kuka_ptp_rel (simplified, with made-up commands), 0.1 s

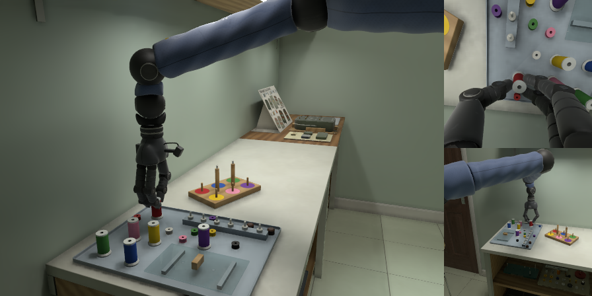R joints 101 41 -121 77 -69 13 34, 895 -423 79, 0 0 -100, -5 100 0, 17, tips 0 -21 176, 15 19 178, -15 19 178. Torso joints 708. Base. Camera 408 299 450, 36 -90 -26, -93 -37 -1

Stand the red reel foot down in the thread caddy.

PTP_REL {A1 1.41, A2 0.91, A3 -1.04, A4 0.30, A5 -0.13, A6 0.77, A7 -1.38}
GRIP(2.2)
SET_torso({t1 -4.0})
